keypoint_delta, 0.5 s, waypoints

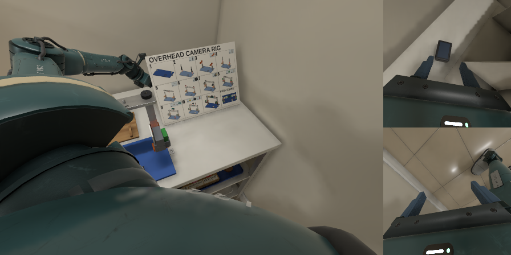R 333 897 -241, 1 100 -1, -100 1 3, 110. L -187 464 697, 42 78 47, 75 -1 -66, 64. Base. Head 43 49. Camera 1326, 0 75 66, 100 0 0

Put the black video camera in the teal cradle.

R500500500501500500501500500 L503505510500500499500499500 B500500500
